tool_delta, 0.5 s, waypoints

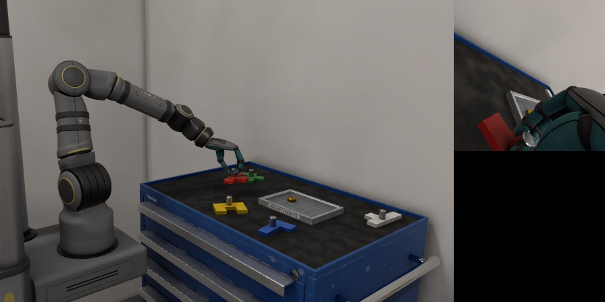R 27 365 1246, 28 96 -4, 95 -28 -12, 9, tips 13 29 104, 20 50 105, 5 50 105. Base. Camera 437, 1 24 97, 100 -3 0

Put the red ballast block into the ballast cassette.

R470542515500513458491t500517494i499492497m500492496 B500500500
